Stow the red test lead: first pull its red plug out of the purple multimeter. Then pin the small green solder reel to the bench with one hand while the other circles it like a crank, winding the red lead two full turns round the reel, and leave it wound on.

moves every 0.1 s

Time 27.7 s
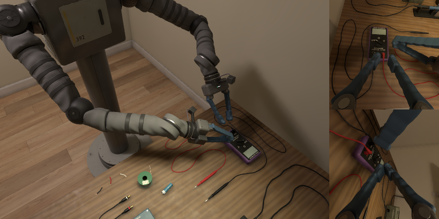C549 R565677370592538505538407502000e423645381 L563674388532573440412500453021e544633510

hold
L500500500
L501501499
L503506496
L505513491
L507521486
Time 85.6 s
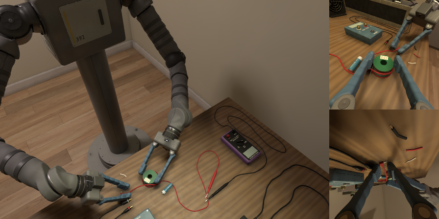C549 R465695325569571516477500597017e347635354 L484690336452534419414500551053e514657471

hold
hold
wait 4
R500499500
R500496500
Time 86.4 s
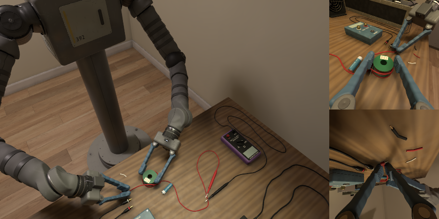C549 R465696325569571516477500597004e348635354 L484690336452534419414500551053e514657471

R500493500
R500489500
R500487500
R500490500
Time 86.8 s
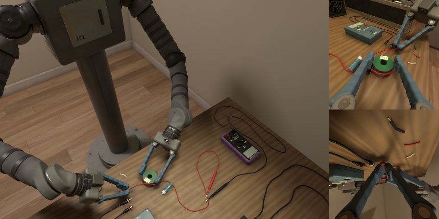C549 R465692325569571516477501597004e347634353 L484690336452534419414500551053e514657471

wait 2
R500500500
hold
R500500500502501500500
R500499499507507501500
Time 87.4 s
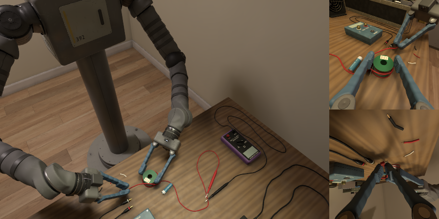C549 R465691325569571516478499598004e347633353 L484690336452534419414500551053e514657471

R501499499514514503500
R501499498520520504500
R501499498523523504500
R500499498525526504500
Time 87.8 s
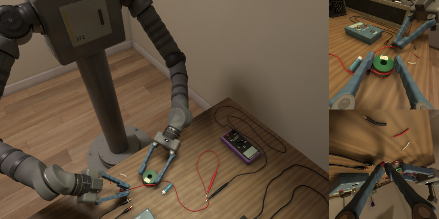C549 R465691325570570516501476597004e347634353 L484690336452534419414500551053e514657471

R499499498526527505500
R499499498528528505500
R499499497529529505500
R499501498531530505500
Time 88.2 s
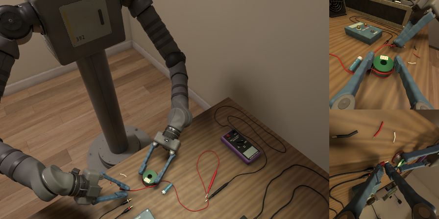C549 R465690324572568516534446577004e346635354 L484690336452534419414500551053e514657471

R499501498532531505500
R498501499533531505500
R498502499533532505500
R497502499534532505500
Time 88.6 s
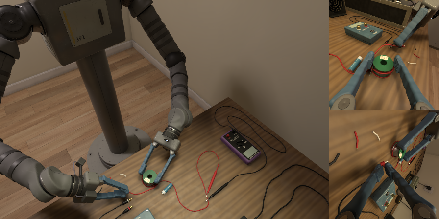C549 R464691324574566515559427533004e345637356 L484690336452534419414500551053e514657471

R497502500535532506500
R497503501535531505500
R498503502535531505500
R498504503535530505500
